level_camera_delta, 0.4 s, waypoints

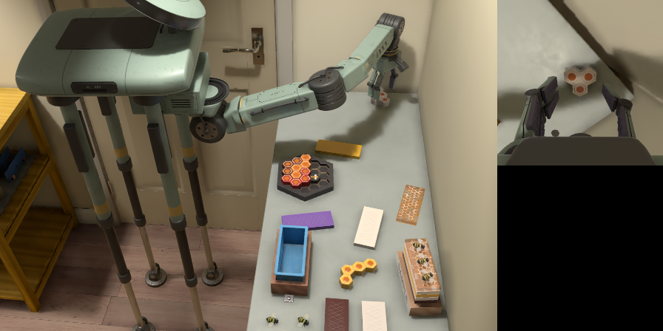R 392 1187 1644, 0 100 0, 80 1 59, 76. Base. Camera 1242, -4 68 73, 100 6 0

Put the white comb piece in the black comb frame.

R500517500500500500500 B500500500
